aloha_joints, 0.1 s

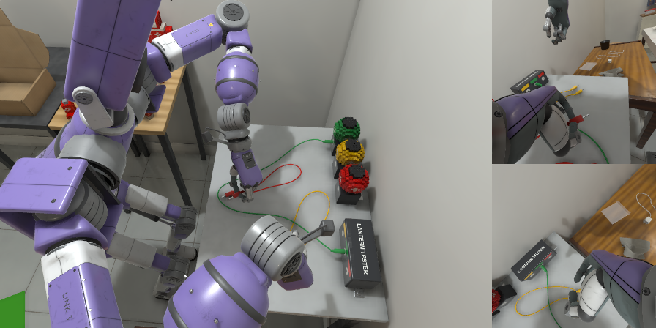R joints 125 64 -79 113 -88 85 -50, 508 -192 202, 9 73 -68, 30 -67 -68, 9, tips 18 29 106, 18 64 107, 7 43 74, -10 40 66. L joints 131 46 -116 136 -123 36 -118, 360 0 73, -23 -20 -95, -67 74 1, 0, tips 18 -38 105, 19 -59 107, 7 -45 63, -10 -43 56. Torso joints 343. Base. Camera 430 -422 823, -6 58 -81, 100 8 -2
[2.290, 0.798, -2.030, 2.367, -2.138, 0.620, -2.054, 0.00, 0.018, -0.038, 0.105, 0.019, -0.059, 0.107, 0.007, -0.045, 0.063, -0.010, -0.043, 0.056, 2.174, 1.122, -1.371, 1.972, -1.533, 1.477, -0.880, 0.10, 0.018, 0.029, 0.106, 0.018, 0.064, 0.107, 0.007, 0.043, 0.074, -0.010, 0.040, 0.066, 0.343, 0.000, 0.000, 0.000]

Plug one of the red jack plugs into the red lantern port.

[2.261, 0.821, -1.931, 2.404, -2.217, 0.795, -1.775, 0.00, 0.019, -0.046, 0.101, 0.020, -0.051, 0.103, 0.007, -0.045, 0.063, -0.010, -0.043, 0.056, 2.174, 1.122, -1.371, 1.971, -1.533, 1.477, -0.880, 0.10, 0.018, 0.029, 0.106, 0.018, 0.064, 0.107, 0.007, 0.043, 0.074, -0.010, 0.040, 0.066, 0.343, 0.000, 0.000, 0.000]
